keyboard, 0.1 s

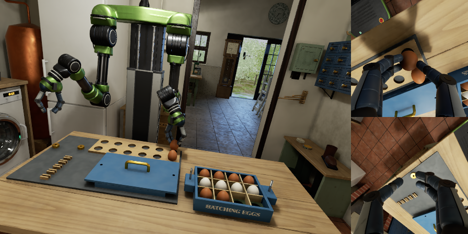R -555 321 868, -9 99 -11, 64 14 76, 25, tips 0 -22 145, 12 20 146, -12 20 146. L 47 421 883, 5 100 -4, 81 -7 -58, 27, tips 0 23 145, 12 -21 147, -12 -22 147. Base. Camera 501, 4 32 95, 99 -12 0

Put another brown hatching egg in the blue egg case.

L> r16 s1 x15
